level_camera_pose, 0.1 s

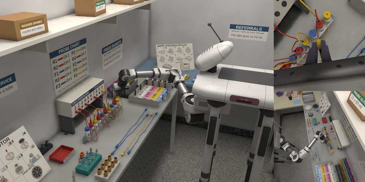R -135 879 1802, -24 87 43, 88 1 48, 11. Base. Camera 1934, 0 43 90, 100 0 0
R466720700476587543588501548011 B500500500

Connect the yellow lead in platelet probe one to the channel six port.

R457716697465587535572501570000
